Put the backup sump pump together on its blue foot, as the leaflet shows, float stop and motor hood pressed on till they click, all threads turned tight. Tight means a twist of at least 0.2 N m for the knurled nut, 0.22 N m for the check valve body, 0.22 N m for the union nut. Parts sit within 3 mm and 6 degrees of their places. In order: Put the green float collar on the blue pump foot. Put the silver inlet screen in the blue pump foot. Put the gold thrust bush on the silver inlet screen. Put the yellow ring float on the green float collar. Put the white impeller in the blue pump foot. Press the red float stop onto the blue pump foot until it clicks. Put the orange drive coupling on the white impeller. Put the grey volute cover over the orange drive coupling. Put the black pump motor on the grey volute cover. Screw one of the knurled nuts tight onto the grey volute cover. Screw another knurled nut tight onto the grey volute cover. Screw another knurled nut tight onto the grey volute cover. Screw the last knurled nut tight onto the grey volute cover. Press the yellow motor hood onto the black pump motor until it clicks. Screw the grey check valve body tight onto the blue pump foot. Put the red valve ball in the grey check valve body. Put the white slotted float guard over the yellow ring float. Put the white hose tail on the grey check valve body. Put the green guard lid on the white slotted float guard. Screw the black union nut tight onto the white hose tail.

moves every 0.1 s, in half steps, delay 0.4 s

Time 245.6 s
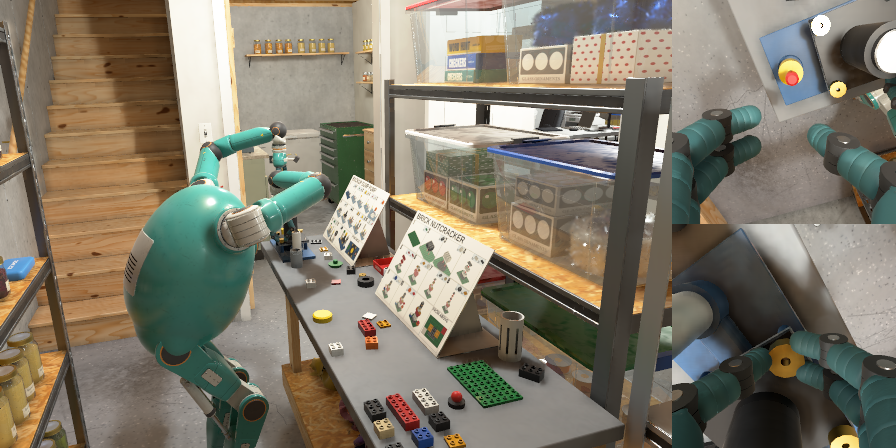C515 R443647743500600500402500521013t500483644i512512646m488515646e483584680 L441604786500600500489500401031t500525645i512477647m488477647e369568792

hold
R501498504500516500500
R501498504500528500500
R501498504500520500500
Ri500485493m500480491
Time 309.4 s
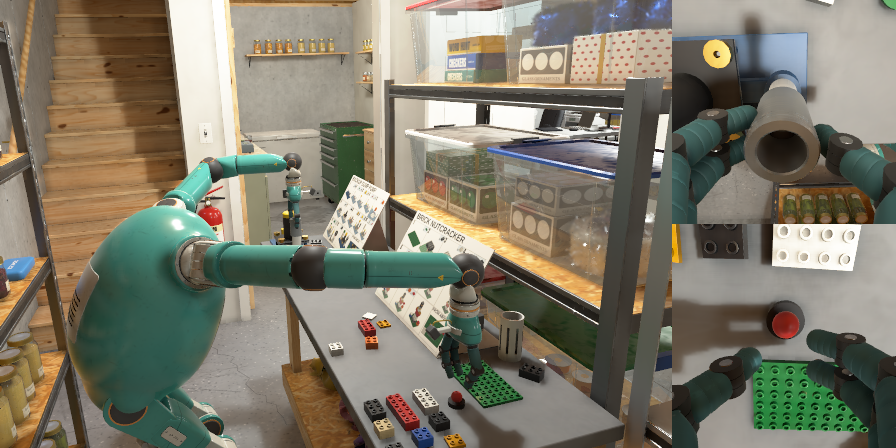C515 R562648492500600500462500593030t500476646i512523647m488523646e487586495 L459628731500600500512499401035t500526645i512475646m488474646e384574723

L504500499500602500500
L504500499498594500500
L504500499498560500500
hold
hold
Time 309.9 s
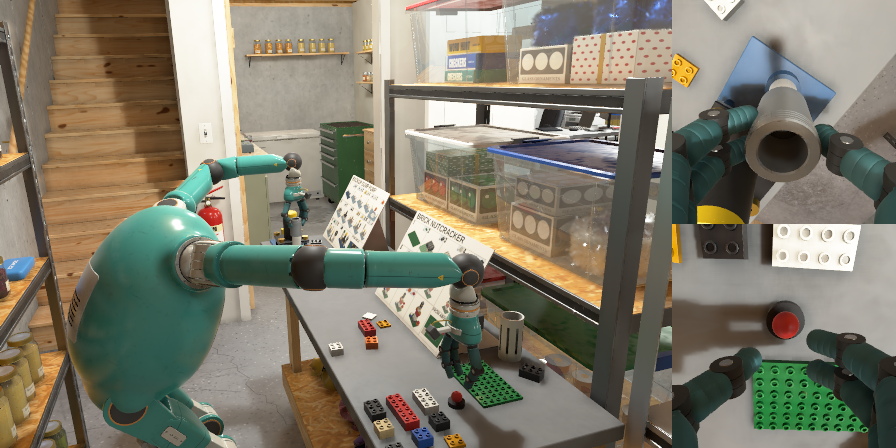C515 R562648492500600500462500593030t500476646i512523647m488523646e487586495 L459628731500600500426500433035t500527645i512475646m488475646e384576724

L502500499500500500500
L500500500
hold
hold
hold
Lt500483495i500512497m500513497
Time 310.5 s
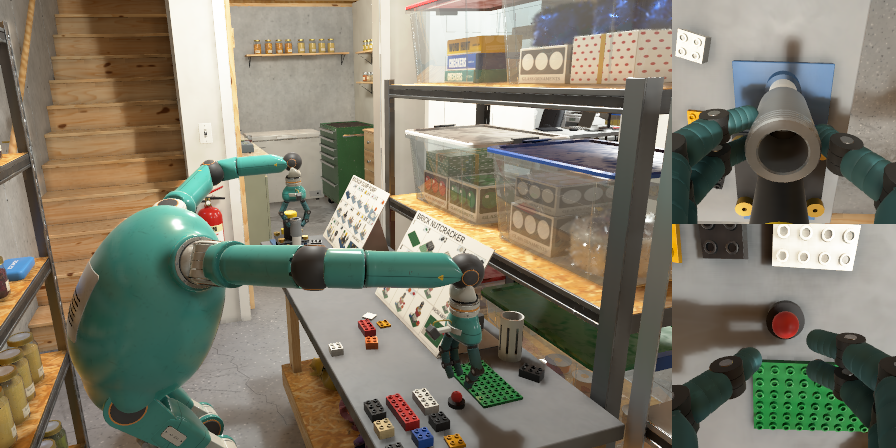C515 R562648492500600500462500593030t500476646i512523647m488523646e487586495 L459628731500600499404500473035t500527645i512475646m488475646e384577724

Lt500493498i500505499m500505499
Lt500501500i500499500m500499500
Lt500502500i500498500m500498500
Lt500503500i500497500m500497500
Lt500503500i500496500m500496500
Lt500504500i500495500m500495500
hold
Lm500498500
hold
L500500500500498500500
L502500500500464500500
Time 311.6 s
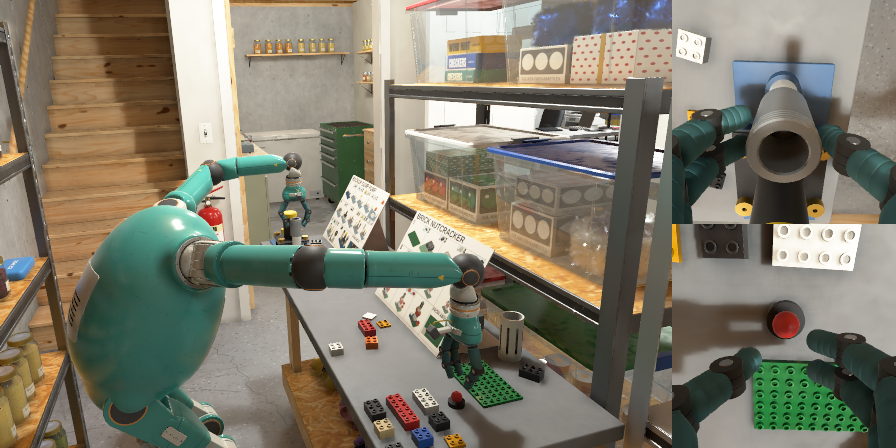C515 R562648492500600500462500593030t500476646i512523647m488523646e487586495 L459628731500600499404500472046t500532645i512470647m488469647e384577724

L502500499500420500500
L502502499500396500500
L500500498500390500500
L500500500500392500500e499490498
L500500500502392500500
L500500500500390500500
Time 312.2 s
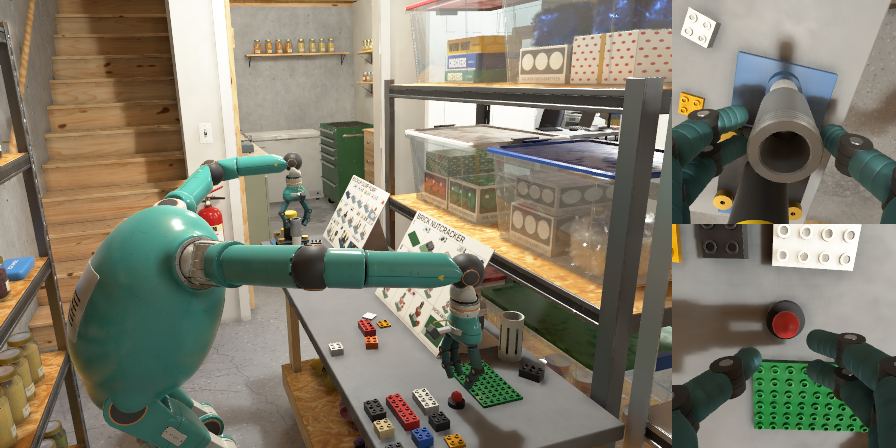C515 R562648492500600500462500593030t500476646i512523647m488523646e487586495 L459628731500600499416500446048t500533645i512468647m488468647e384577724

L500500500500390500500
L500500500500390500500e499492498
L500500500500392500500
L500500500502392500500
L500500500502392500500
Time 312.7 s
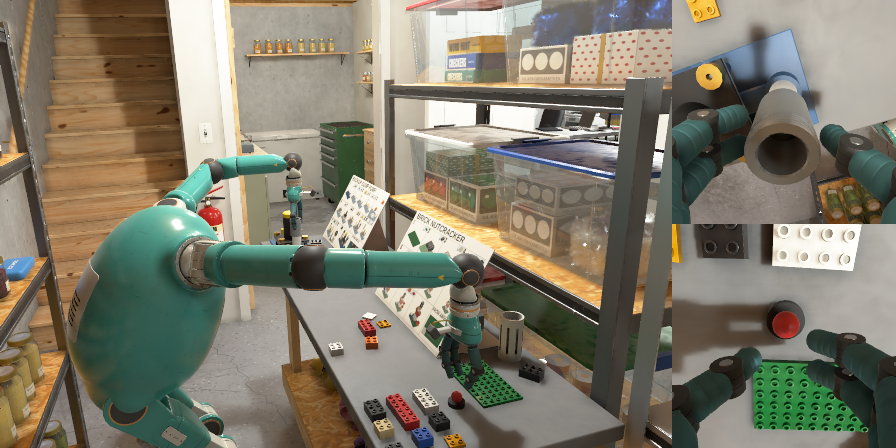C515 R562648492500600500462500593030t500476646i512523647m488523646e487586495 L459628731501600499503499400048t500533645i512468647m488468647e384575723

L500500500500390498500e499490498
L500500500500390498500
L500498500500390500500
L500500500500390500500
L500500500500392500500e503490497
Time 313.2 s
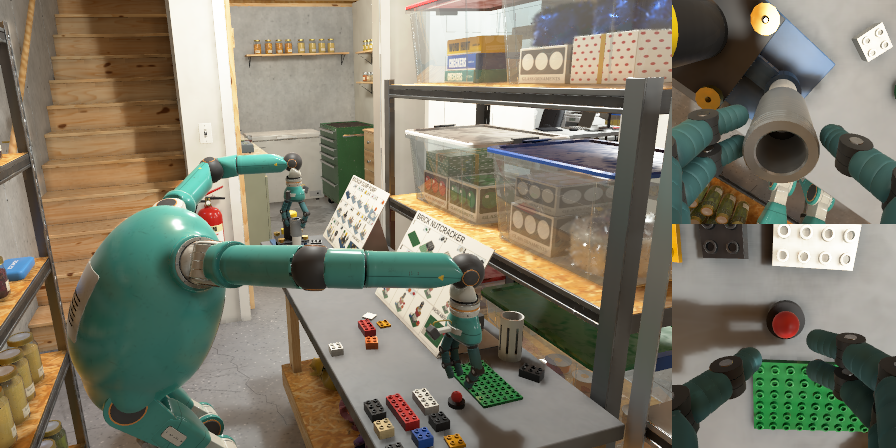C515 R562648492500600500462500593030t500476646i512523647m488523646e487586495 L459628731500600500587500450048t500533645i512468647m488468647e384574723

L500500500500392500500
L500500500500390500500
L500502500500390500500
L502500500500392500500e503488495
L500500500500392500500
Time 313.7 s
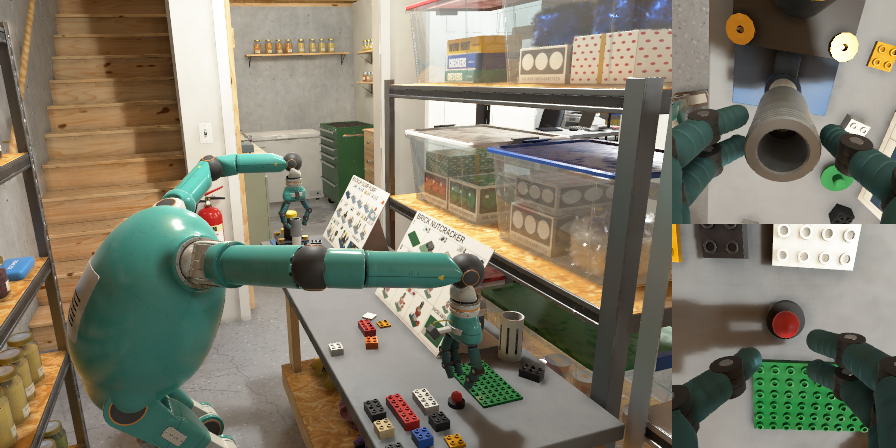C515 R562648492500600500462500593030t500476646i512523647m488523646e487586495 L459628731500600501587499549048t500533645i512468647m488468647e384572722

L500498500500390500500
L500500500500390500500
L500500500500392500500
L500500500500392500500e501488494
L500500500500390500500
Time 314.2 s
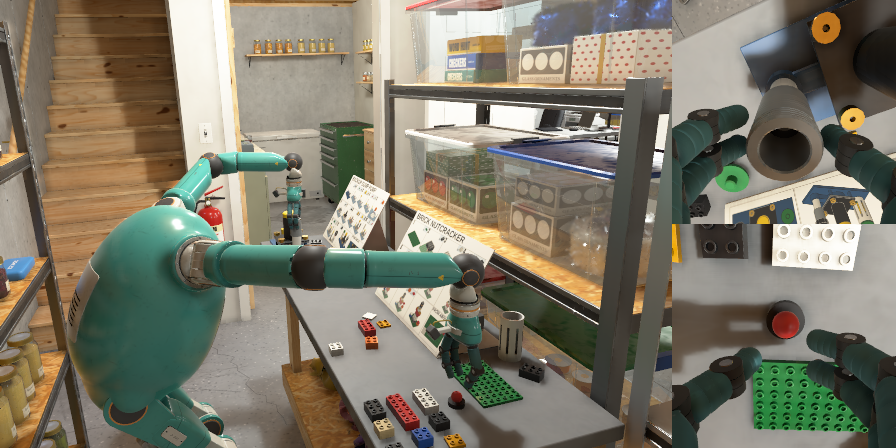C515 R562648492500600500462500593030t500476646i512523647m488523646e487586495 L459628731500600500504500600048t500533645i512468647m488468647e385569721

L500500500500394500500
L500500500500428500500
L500502500500470500500
hold
hold
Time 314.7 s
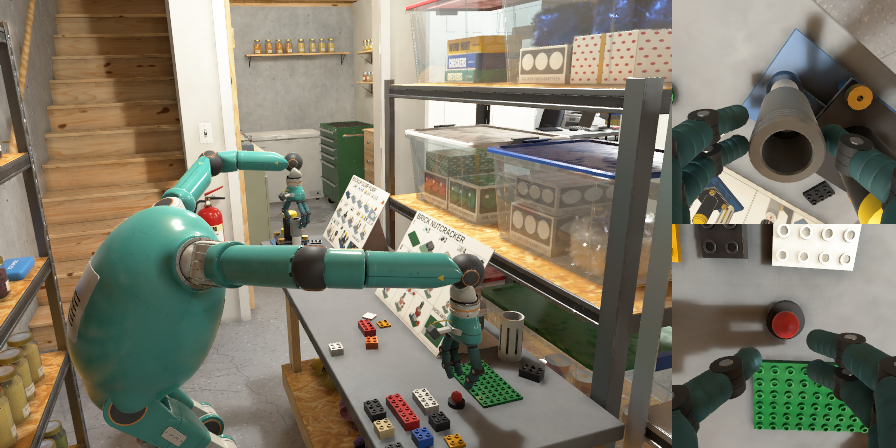C515 R562648492500600500462500593030t500476646i512523647m488523646e487586495 L459628731500600500416500555048t500533645i512468647m488468647e385568720

hold
Lt500496500i500505500m500505500
hold
Lt500495500i500505500m500505500
Lt500501500i500505500m500505500
L500500500i500505500m500505500
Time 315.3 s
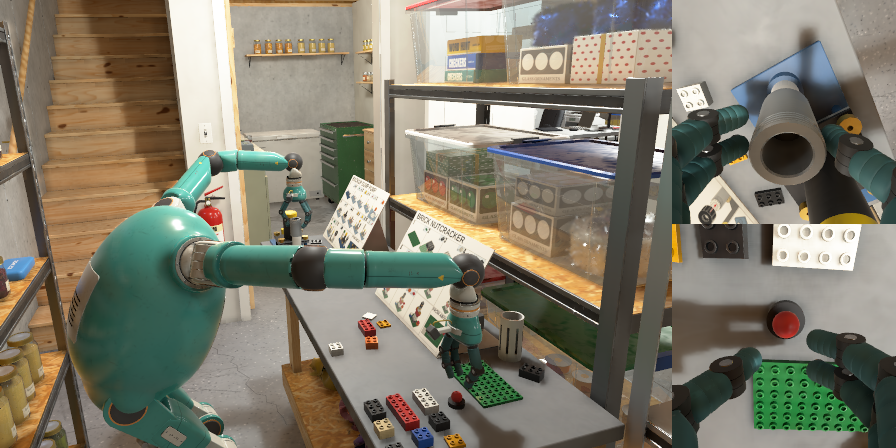C515 R562648492500600500462500593030t500476646i512523647m488523646e487586495 L459629731500600499403500525048t500533645i512468647m488468647e385567720

Li500505500m500505500
Li500505500m500500499
Lt500499500i500501500m500502500
Lt500491498i500506498m500507498
Lt500483496i500512496m500513497
L498500500500518500500t500486497i500511497m500511497
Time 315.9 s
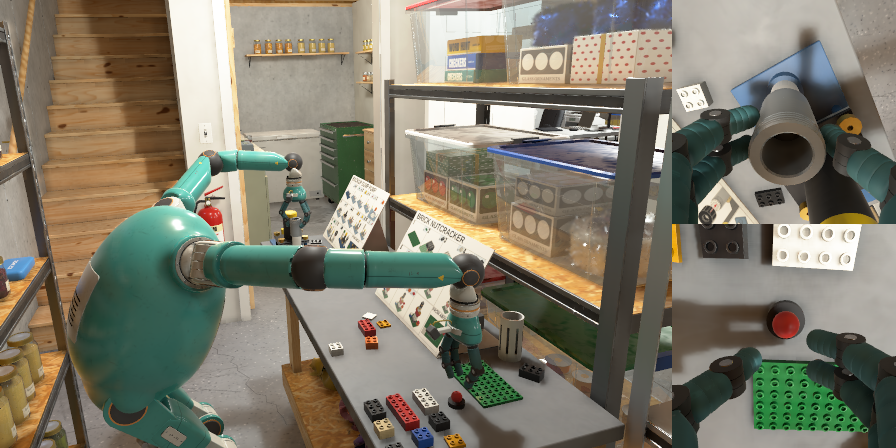C515 R562648492500600500462500593030t500476646i512523647m488523646e487586495 L459629731500600499403500525039t500532645i512476647m488475647e385567720

L500500500500560500500t500486497i500512497m500512497
L500500500500594500500
L500500500500606500500t500486496i500512496m500513496e500504502
L500500502500608500500t500485496
L500500502500608500500t500484496i500513496m500513496
L501498502500608500500t500482494i500514495m500515495
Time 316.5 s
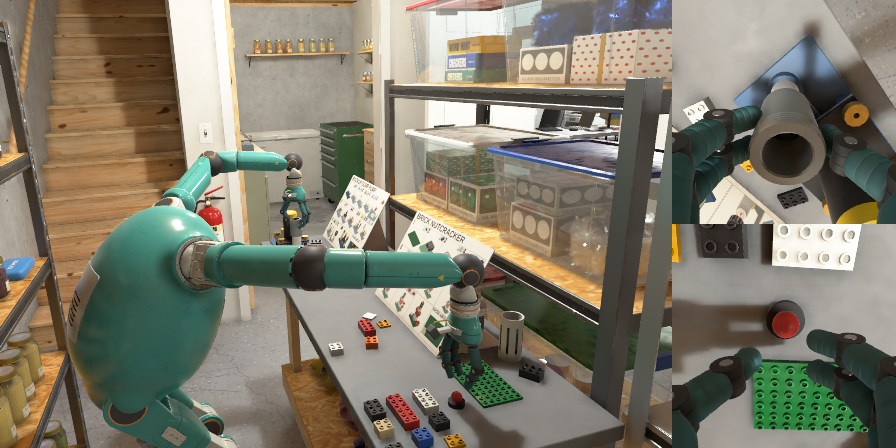C515 R562648492500600500462500593030t500476646i512523647m488523646e487586495 L459629731500600500415500552035t500530645i512478647m488477646e385568721

L501498502500610500500t500481494i500516495m500516495e500500500
L501498502500608500500
L504498501500608500500
L504498501500610498500
L504498501500610498500
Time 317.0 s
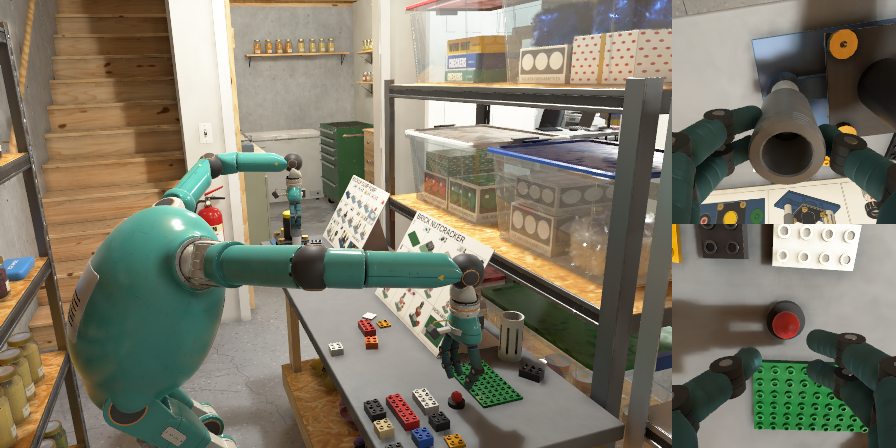C515 R562648492500600500462500593030t500476646i512523647m488523646e487586495 L459629731499600500499500600035t500529645i512478647m488477646e385570722

L504498501500608500500
L504498499500608500500e502502500
L504498499498608500500
L504498499499610498500
L504498499500610498500
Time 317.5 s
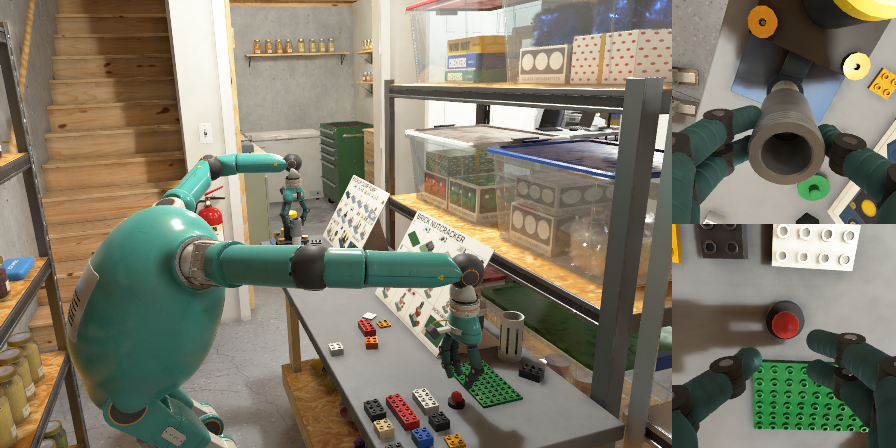C515 R562648492500600500462500593030t500476646i512523647m488523646e487586495 L459629731500600501585500553035t500529645i512478647m488477647e384572722

L505498497500610500500
L505498497500608500500e502498499
L505496497498610500500
L503496497498610500500
L503496497498608500500
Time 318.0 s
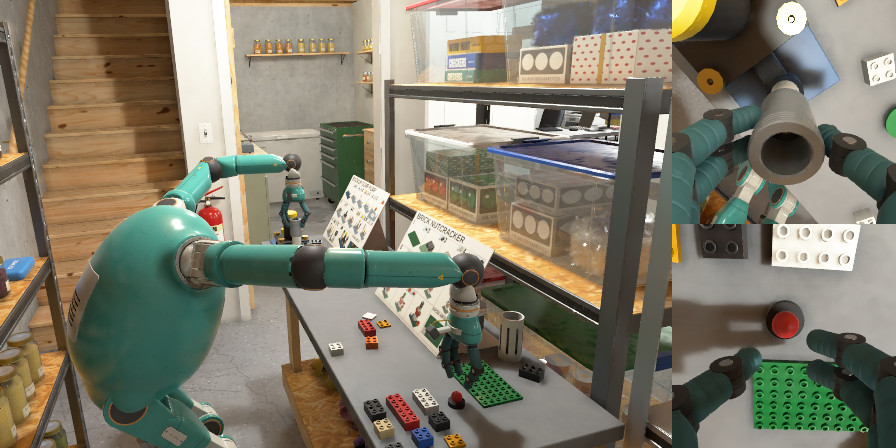C515 R562648492500600500462500593030t500476646i512523647m488523646e487586495 L459629731501600501590500455035t500529645i512477647m488476647e384574723

L503496497498610500500
L503496497500610500500
L501496496500608500500e498500500
L501496496498608500500
L501496496498610500500
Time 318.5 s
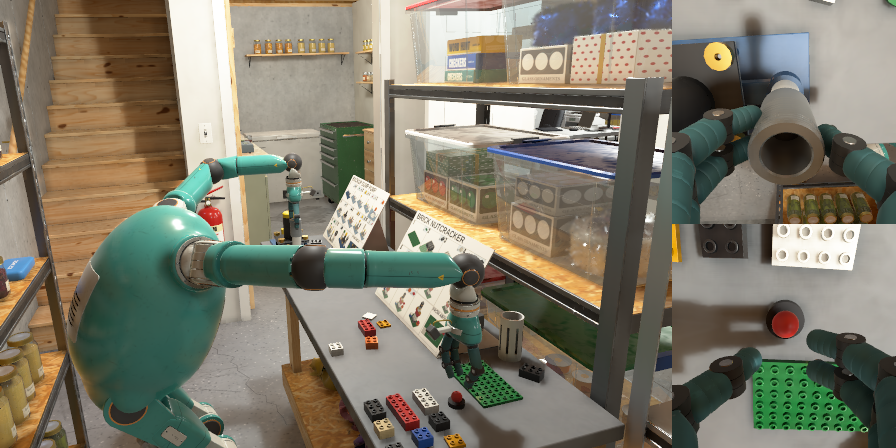C515 R562648492500600500462500593030t500476646i512523647m488523646e487586495 L459629731500600500509500400035t500529645i512478647m488476647e384575723

L501496496498610500500
L500496498500592500500
L500496498500550500500
hold
hold
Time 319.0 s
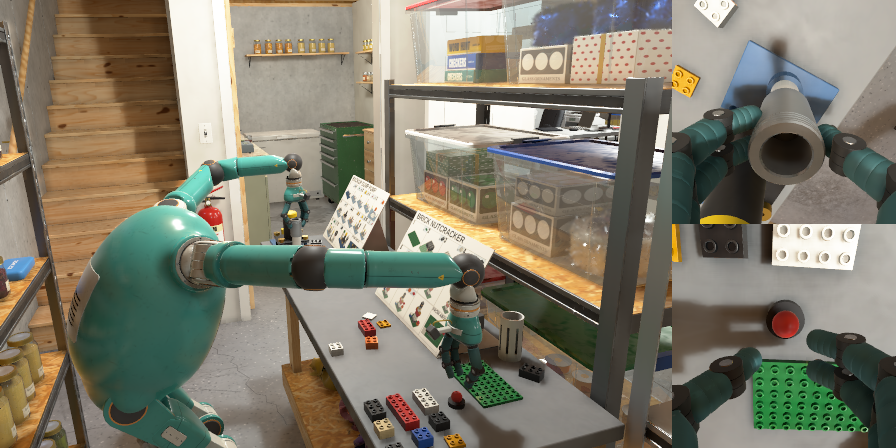C515 R562648492500600500462500593030t500476646i512523647m488523646e487586495 L459629731500600499419500441035t500529645i512478647m488476647e384577724

hold
hold
L499494498
L499492498
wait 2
Lt500488497i500510497m500511497
Lt500497499i500503499m500503499
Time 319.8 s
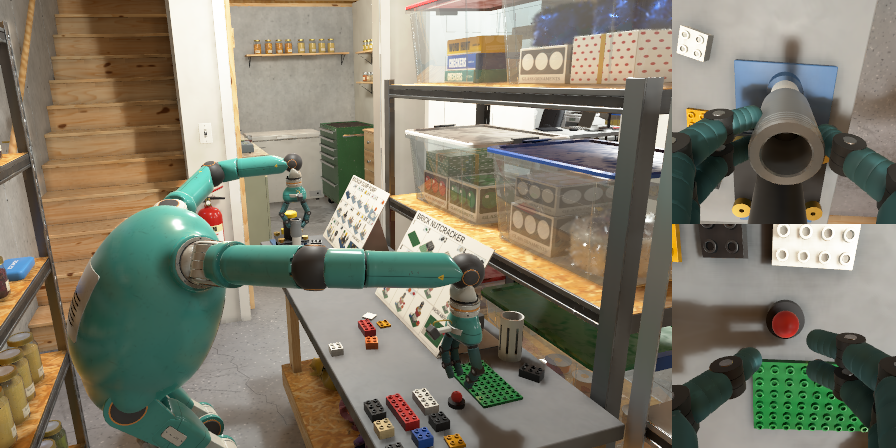C515 R562648492500600500462500593030t500476646i512523647m488523646e487586495 L459629731500600499405500469035t500529645i512478647m488477647e384578724

Lt500501500i500499500m500499500
Lt500502500i500498500m500498500
Lt500503500i500497500m500497500
Lt500505500i500494500m500494500
Lt500504500i500492499m500493499
Lt500501500m500495499
Lt500499500
Li500499500m500499500
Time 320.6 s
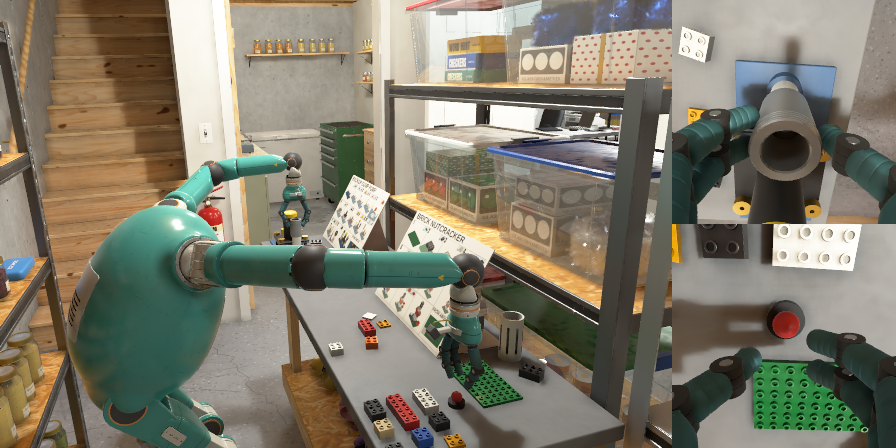C515 R562648492500600500462500593030t500476646i512523647m488523646e487586495 L459628731501600499405500469040t500531645i512475647m488473647e384577724

L500500500500486500500m500501500e500492498
L500500500500446500500
L500500500500410500500m500501500
L500500500500394500500
L500500500500392500500e499490498
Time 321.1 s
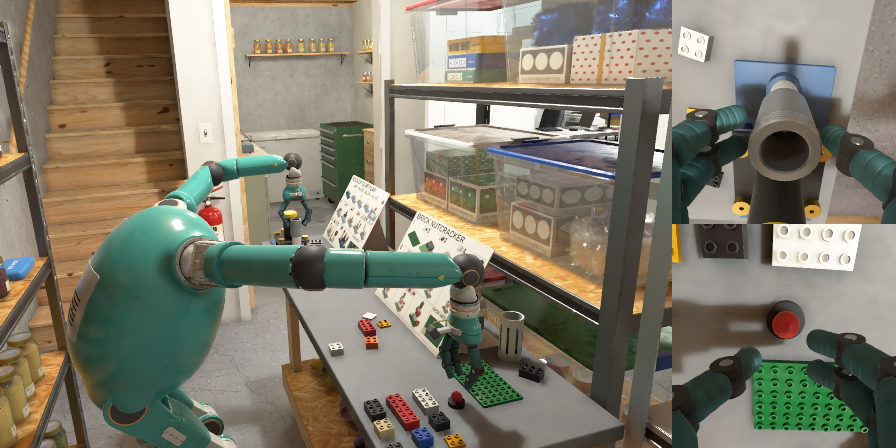C515 R562648492500600500462500593030t500476646i512523647m488523646e487586495 L459628731500600499405500469050t500534645i512468646m488467646e384578724

L500500500500392500500
L500500500500392500500
L500500500500392500500
L500498500500392500500
L500500500502392500500e497492497
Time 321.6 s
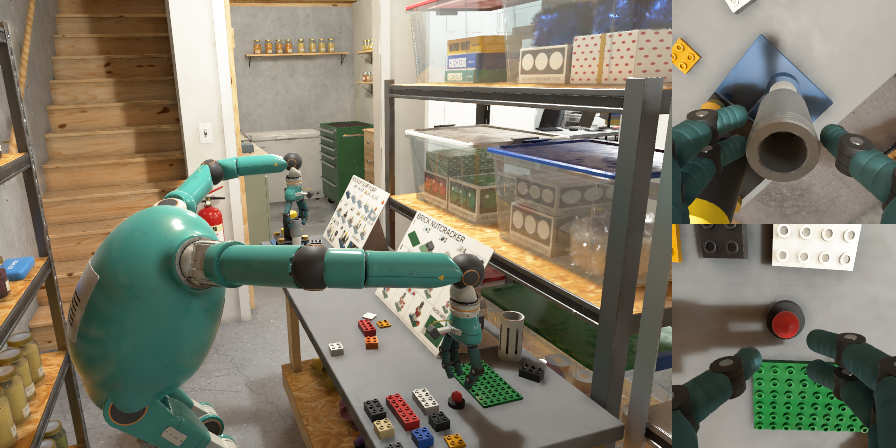C515 R562648492500600500462500593030t500476646i512523647m488523646e487586495 L459628731501600499454500411049t500534645i512468646m488468646e384576724

L500500500502392500500
L500500500500392500500
L500500500500392500500e497492497
L500500500500392500500
L500498500500392500500
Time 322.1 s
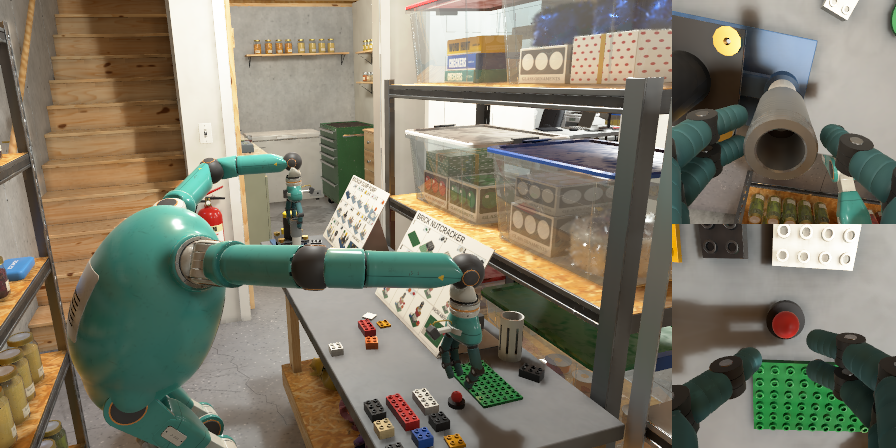C515 R562648492500600500462500593030t500476646i512523647m488523646e487586495 L459628731501600500551500414049t500534645i512468646m488468646e384574723

L500500500500392500500e501490496
L500500500502392500500
L500500500502392500500
L500500500500392500500
L500500500500390500500
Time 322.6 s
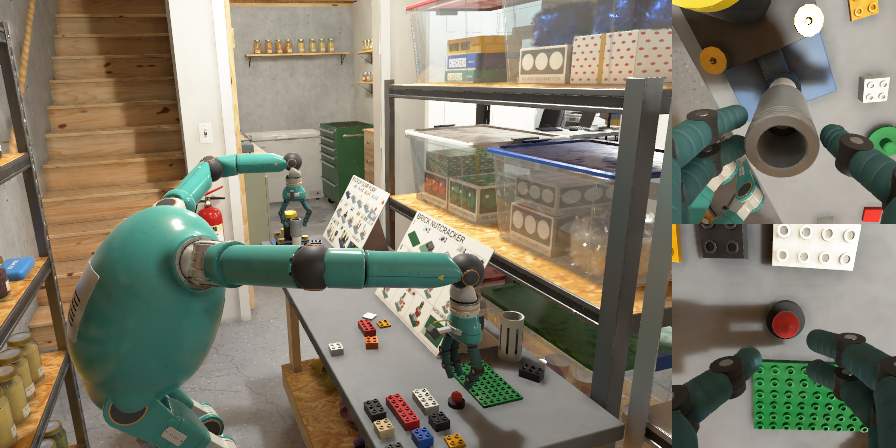C515 R562648492500600500462500593030t500476646i512523647m488523646e487586495 L459628731501600500600500498049t500534645i512468646m488468646e384573723

L500500500500392500500e501490496
L500500500500392500500
L500500500500392500500
L500502500500392500500
L500500500502392500500e499490496
